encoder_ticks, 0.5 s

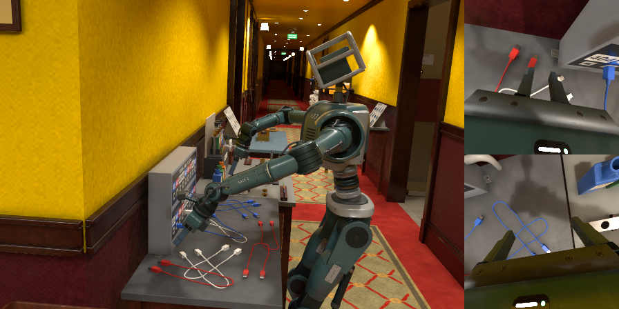R joints 85 64 -97 119 65 -71 59, 458 -266 158, 34 0 -94, 1 -100 1, 110. L joints 82 68 -110 85 74 -29 24, 562 438 85, 57 -5 -82, -8 -100 0, 29. Torso joints 443. Base. Camera 287 1739 645, 8 -98 -20, -99 -9 4
3015,2774,946,3398,2792,1244,2721,110,2984,2820,796,3012,2893,1719,2319,29,443,0,0,2048

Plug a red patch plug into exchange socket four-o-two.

3015,2774,946,3398,2792,1243,2721,110,2960,2809,802,2943,3001,1742,2191,29,443,0,0,2048
